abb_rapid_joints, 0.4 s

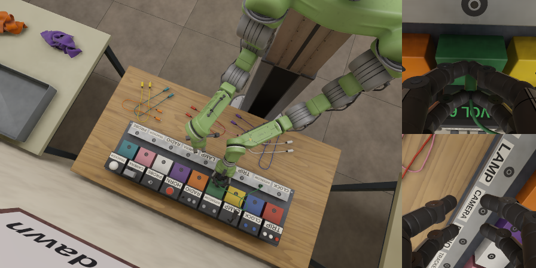R joints 10 -24 71 67 61 -149 21, 447 -262 165, 0 0 -100, 87 50 0, 24, tips 18 -20 146, 18 20 147, -18 20 147, -18 -20 147. L joints -41 5 32 57 0 -81 -22, 568 -101 78, 57 0 -82, 0 100 0, 0, tips 18 4 146, 18 -6 147, -18 -7 146, -18 11 147. Torso joints 788. Base. Camera 653 -159 1237, -23 -10 -97, -40 92 0
T_ROB_R: MoveAbsJ [9.9,-24.5,70.8,66.6,60.6,-148.6,20.9], vmax, fine, tool0;
T_ROB_R: g_MoveTo 23.9;
T_ROB_R: Set_thumb [18.4,-19.9,146.4];
T_ROB_R: Set_index [18.4,19.9,146.8];
T_ROB_R: Set_middle [-18.4,19.9,146.8];
T_ROB_R: Set_ring [-18.4,-19.9,146.8];
T_ROB_L: MoveAbsJ [-40.8,5.5,32.3,56.9,-0.4,-80.8,-22.5], vmax, fine, tool0;
T_ROB_L: g_MoveTo 0.0;
T_ROB_L: Set_thumb [18.4,3.6,146.3];
T_ROB_L: Set_index [18.4,-5.6,146.8];
T_ROB_L: Set_middle [-18.4,-6.7,146.5];
T_ROB_L: Set_ring [-18.4,11.1,146.8];
Set_torso [788.3];
Set_base [0.0,0.0,0.0];

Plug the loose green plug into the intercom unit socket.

T_ROB_R: MoveAbsJ [10.0,-23.8,70.6,66.1,60.6,-148.5,20.8], vmax, fine, tool0;
T_ROB_R: g_MoveTo 24.1;
T_ROB_R: Set_index [18.4,20.2,146.9];
T_ROB_R: Set_middle [-18.4,20.2,146.9];
T_ROB_R: Set_ring [-18.4,-20.2,146.9];
T_ROB_L: MoveAbsJ [-40.6,7.0,30.0,54.5,-1.5,-77.9,-22.7], vmax, fine, tool0;
T_ROB_L: Set_thumb [18.4,-22.9,129.1];
T_ROB_L: Set_index [18.4,32.9,118.8];
T_ROB_L: Set_middle [-18.4,30.3,120.0];
T_ROB_L: Set_ring [-18.4,-28.1,120.9];
